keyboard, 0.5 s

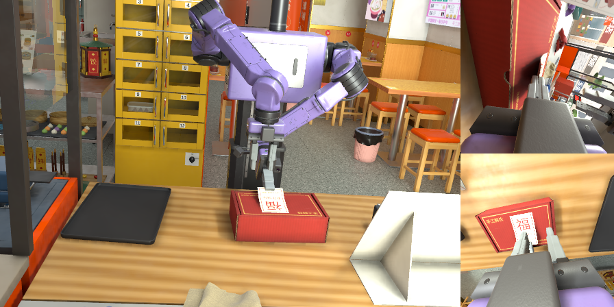R 119 433 1201, -1 100 0, -100 -1 -9, 36. L 159 542 1302, 9 42 -90, 4 -91 -42, 0. Base. Camera 650, 3 32 95, 100 -8 0

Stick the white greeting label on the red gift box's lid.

L> f4 w1 z10
